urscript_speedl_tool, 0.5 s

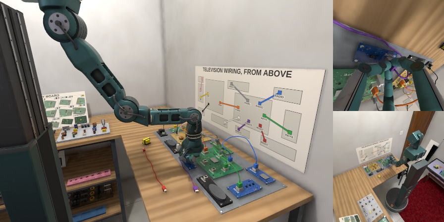R 81 459 752, -16 83 53, -33 -55 77, 5, tips 0 -2 149, 13 8 151, -13 7 151. Base. Camera 1294, -1 28 96, 100 5 0

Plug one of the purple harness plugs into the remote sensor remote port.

speedl(in_tool([-0.008, 0.001, -0.004, 0.02, -0.03, -0.01]), a=5)
rq_move(224)
set_thumb([0.000, -0.004, 0.001])
set_index([0.000, 0.000, 0.000])
set_middle([0.000, 0.000, 0.000])
set_base([0.000, 0.000, 0.000])
